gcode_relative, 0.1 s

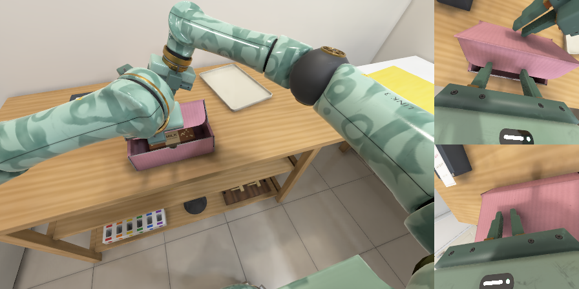R 643 4 134, 1 47 -88, 0 -88 -47, 17. L 535 21 142, 60 1 -80, 1 -100 -1, 60. Base. Camera 193 -23 465, 60 -19 -78, -30 -96 0

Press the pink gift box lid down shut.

T1 G91 G1 X-1.3 Y0.2 Z-1.3 A0.0 B0.0 C0.0 S17.6
T2 G91 G1 X1.3 Y0.0 Z-3.3 A-0.2 B-0.4 C0.0 S59.9
